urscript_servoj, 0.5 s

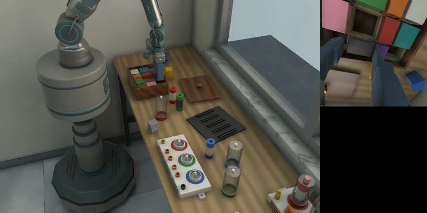R joints -2 37 128 24 20 -33, 435 47 87, -5 14 -99, -20 97 15, 61. Torso joints 217. Base. Camera 328 -1418 1000, 7 78 -62, 100 -10 -1
servoj([-0.0302, 0.6414, 2.2261, 0.4255, 0.3454, -0.5810])
rq_move(82)
set_torso([0.217])
set_base([0.000, 0.000, 0.0000])

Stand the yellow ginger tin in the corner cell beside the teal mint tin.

servoj([-0.1690, 0.6275, 2.0770, 0.3681, 0.4479, -0.1804])
rq_move(93)
set_base([0.000, 0.000, 0.0002])
